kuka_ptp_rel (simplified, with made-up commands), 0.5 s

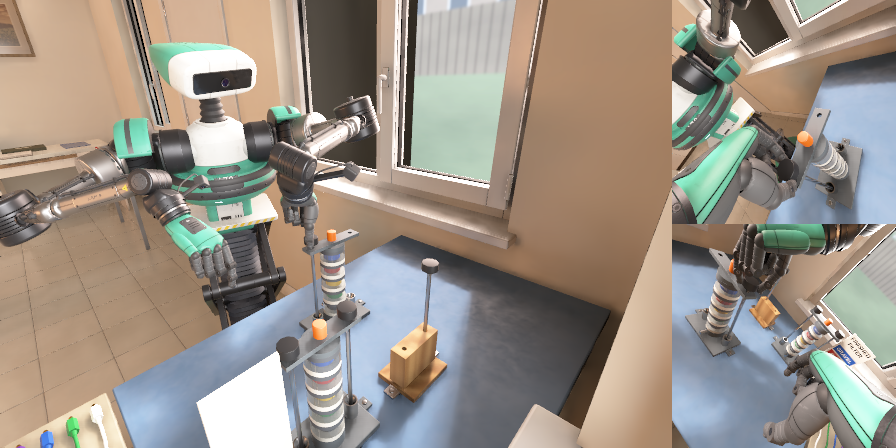R joints 74 53 -65 125 64 -70 29, 452 -75 214, 1 0 -100, 76 64 1, 49, tips 15 3 124, 15 90 125, 6 44 75, -10 40 66, -22 39 59. L joints 114 25 -107 78 128 -115 -145, 452 132 253, 0 -1 -100, 95 -31 1, 14, tips 14 -27 124, 16 -67 125, 6 -45 63, -10 -43 56, -22 -42 51. Torso joints 244. Base. Camera 1095 -56 583, -85 33 -41, 38 92 -5

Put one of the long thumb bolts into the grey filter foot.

R: PTP_REL {A1 -0.19, A2 0.24, A3 -0.04, A4 0.23, A5 -0.11, A6 0.19, A7 0.05}
L: PTP_REL {A1 0.87, A2 0.41, A3 -1.66, A4 -0.39, A5 2.95, A6 1.85, A7 3.38}
L: GRIP(19.0)
L: SET_thumb({thumb_x -2.9, thumb_y 19.8, thumb_z 4.3})
L: SET_index({index_x -2.0, index_y -18.9, index_z 5.1})
SET_torso({t1 1.1})
